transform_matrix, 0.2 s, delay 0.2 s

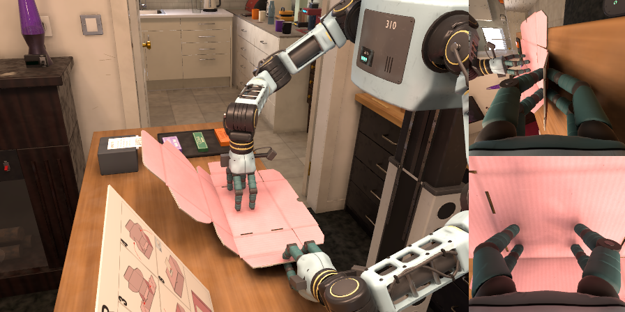R 440 -20 22, 0 0 -100, 2 100 0, 81, tips 19 -48 131, 19 49 131, -19 49 131, -19 -48 131. L 392 251 28, 1 -92 -39, 0 39 -92, 0, tips 19 5 130, 19 -7 130, -19 -8 130, -19 5 130. Base. Camera 660 804 570, -21 -87 -45, -97 23 1
right matrix: -1.000 0.016 -0.002 0.440 0.016 1.000 0.002 -0.020 0.002 0.002 -1.000 0.022; gripper: 0.081; thumb: 0.019 -0.048 0.131; index: 0.019 0.049 0.131; middle: -0.019 0.049 0.131; ring: -0.019 -0.048 0.131
left matrix: -1.000 -0.003 0.009 0.392 -0.010 0.392 -0.920 0.251 -0.001 -0.920 -0.392 0.028; gripper: 0.000; thumb: 0.019 0.005 0.130; index: 0.019 -0.007 0.130; middle: -0.019 -0.008 0.130; ring: -0.019 0.005 0.130
base: 0.000 0.000 0.000

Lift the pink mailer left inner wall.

right matrix: -1.000 0.017 0.000 0.440 0.017 1.000 0.003 -0.020 0.000 0.003 -1.000 0.007; index: 0.019 0.048 0.131
left matrix: -1.000 0.005 0.013 0.392 -0.006 0.697 -0.717 0.233 -0.012 -0.717 -0.697 0.051; thumb: 0.018 -0.016 0.118; index: 0.019 0.028 0.103; middle: -0.019 0.031 0.097; ring: -0.019 -0.027 0.107
